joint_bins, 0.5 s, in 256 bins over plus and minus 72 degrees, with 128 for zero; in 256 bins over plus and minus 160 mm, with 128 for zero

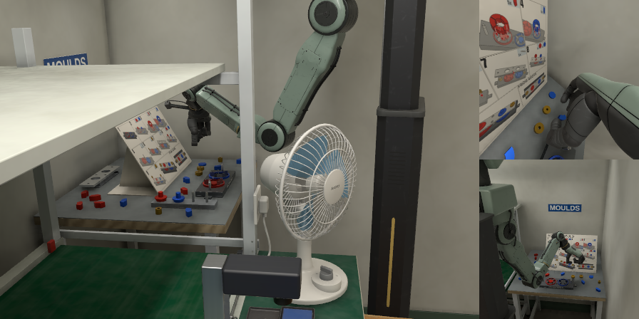R joints 10 21 99 -33 -99 53, 619 -203 921, 0 0 -100, 27 -96 0, 26, tips 22 25 129, 22 88 130, 8 52 89, -13 49 79. Torso joints 669. Base. Camera -149 1437 1371, 33 -90 -27, -94 -33 -3

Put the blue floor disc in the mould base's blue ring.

128 128 128 128 128 128 58 128 128 128 128 128 128 128 128 128 128 128 128 92 128 128 128
